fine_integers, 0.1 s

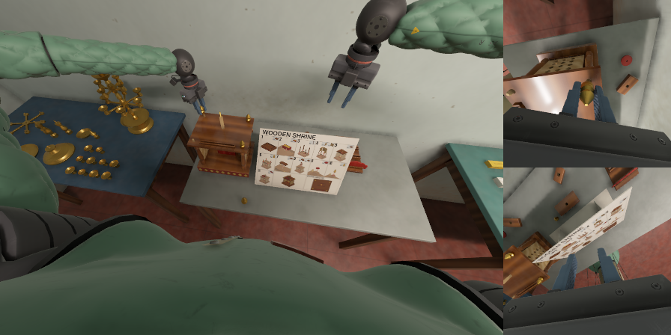R 636 -191 1231, 0 0 -100, -38 -92 0, 36. L 730 347 1045, -4 -11 -99, 93 -38 0, 22. Base. Head 9 59. Camera 131 12 1588, 51 8 -86, 16 -99 0
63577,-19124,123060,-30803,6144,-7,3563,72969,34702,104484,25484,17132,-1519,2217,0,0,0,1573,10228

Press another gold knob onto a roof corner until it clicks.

63611,-19119,123032,-30796,6142,12,3564,73040,34473,104209,25492,17134,-1526,0,1,-2,-5,1573,10225
